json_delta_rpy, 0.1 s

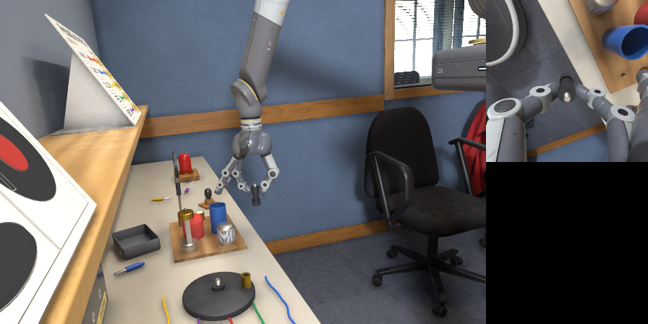R 534 -313 121, 1 -1 -100, 94 -34 1, 18, tips 0 -22 174, 30 104 172, 0 20 177, -30 104 172. Base. Camera 587 651 430, -2 -97 -23, -100 4 -8

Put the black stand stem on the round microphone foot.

{"arm": {"position": {"x": -11.4, "y": 19.2, "z": 5.3}, "rotation": {"roll": -0.1, "pitch": 0.0, "yaw": 7.2}, "grip": 0.02, "index": {"index_x": 0.0, "index_y": -2.2, "index_z": 1.4}, "ring": {"ring_x": 0.0, "ring_y": -2.2, "ring_z": 1.4}}}
